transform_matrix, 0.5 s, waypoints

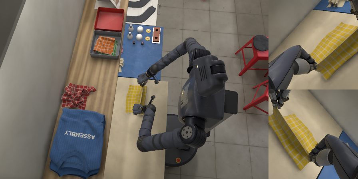R 380 -265 77, -6 2 -100, 90 44 -5, 0, tips 14 40 125, 18 51 126, 2 48 126, -13 46 122, -27 49 109. L 374 -44 81, -6 -4 -100, -98 19 5, 0, tips 13 -45 125, 17 -53 126, 3 -51 127, -12 -45 120, -27 -49 109. Base. Camera 326 510 1784, 6 -39 -92, -98 -19 1
right matrix: -0.436 0.898 -0.065 0.380 0.898 0.438 0.025 -0.265 0.050 -0.047 -0.998 0.077; gripper: 0.000; thumb: 0.014 0.040 0.125; index: 0.018 0.051 0.126; middle: 0.002 0.048 0.126; ring: -0.013 0.046 0.122; little: -0.027 0.049 0.109
left matrix: -0.187 -0.981 -0.059 0.374 -0.981 0.189 -0.037 -0.044 0.048 0.051 -0.998 0.081; gripper: 0.000; thumb: 0.013 -0.045 0.125; index: 0.017 -0.053 0.126; middle: 0.003 -0.051 0.127; ring: -0.012 -0.045 0.120; little: -0.027 -0.049 0.109
base: 0.000 0.000 0.000

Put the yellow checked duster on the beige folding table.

right matrix: -0.422 0.871 -0.252 0.435 0.903 0.427 -0.038 -0.264 0.074 -0.244 -0.967 0.061; thumb: 0.018 0.064 0.115; index: 0.019 0.037 0.120; middle: 0.004 0.040 0.122
left matrix: -0.170 -0.952 -0.255 0.429 -0.983 0.183 -0.028 -0.043 0.074 0.246 -0.967 0.063; thumb: 0.018 -0.068 0.115; index: 0.020 -0.036 0.119; middle: 0.005 -0.041 0.122; ring: -0.012 -0.046 0.121; little: -0.027 -0.050 0.109
